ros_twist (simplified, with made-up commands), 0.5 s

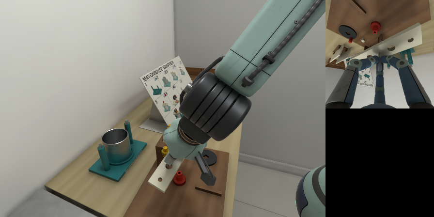R 379 246 174, 50 -31 -81, 76 60 24, 2, tips 0 -10 146, 9 5 146, -6 4 145. Base. Camera 170 538 498, 56 -68 -48, -79 -61 -6

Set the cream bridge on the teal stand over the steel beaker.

twist: {linear: {x: 0.216, y: -0.001, z: 0.077}, angular: {x: 0.04, y: 0.23, z: 0.04}}
gripper: {position: 0.002}
thumb: {thumb_x: 0.000, thumb_y: 0.000, thumb_z: 0.000}
index: {index_x: 0.000, index_y: 0.000, index_z: 0.000}
middle: {middle_x: 0.000, middle_y: 0.000, middle_z: 0.000}
cmd_vel: {linear: {x: 0.000, y: 0.000}, angular: {z: 0.000}}
